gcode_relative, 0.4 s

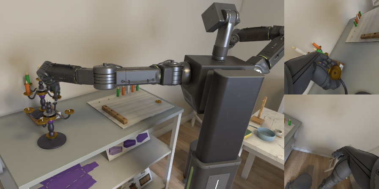R 482 -299 1184, 0 0 -100, 100 0 0, 81, tips 13 -10 103, 18 89 104, 3 90 105, -11 90 102, -24 88 86. L 284 735 1027, 3 -1 -100, -100 1 -3, 39, tips 13 -12 104, 21 -64 105, 5 -63 105, -8 -36 47, -18 -35 43. Base. Camera -803 594 1543, 87 -25 -42, -24 -97 9

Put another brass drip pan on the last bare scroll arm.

T2 G91 G1 X-0.2 Y1.2 Z0.2 A0.0 B0.0 C0.0 S24.2
